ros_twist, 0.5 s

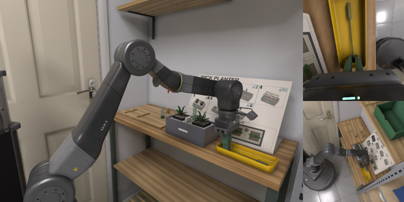R 576 327 18, 6 -4 -100, -57 -82 0, 9. Base. Camera 428 -360 357, -21 95 -24, 98 22 1

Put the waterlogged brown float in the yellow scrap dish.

twist: {linear: {x: -0.001, y: 0.000, z: -0.001}, angular: {x: 0.00, y: 0.00, z: 0.00}}
gripper: {position: 0.024}
cmd_vel: {linear: {x: 0.000, y: 0.000}, angular: {z: 0.000}}
